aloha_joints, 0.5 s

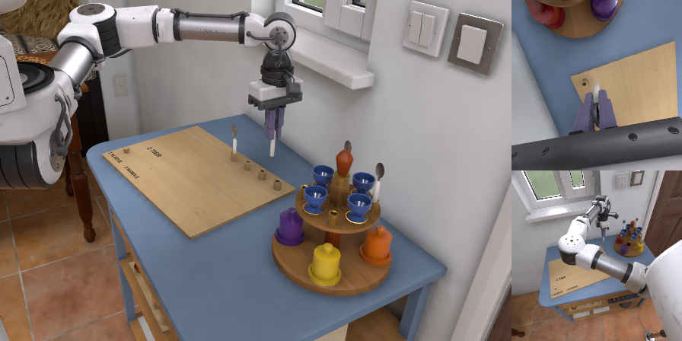R joints -51 102 88 98 -102 -90 -128, 761 9 193, 0 1 -100, -99 16 0, 8. Torso joints 610. Base. Camera 96 -630 644, 59 62 -51, 73 -68 3
[-0.883, 1.781, 1.535, 1.704, -1.776, -1.578, -2.238, 0.08, 0.610, 0.000, 0.000, 0.000]

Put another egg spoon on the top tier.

[-0.722, 1.850, 1.460, 1.799, -1.867, -1.614, -2.439, 0.00, 0.610, 0.000, 0.000, 0.000]
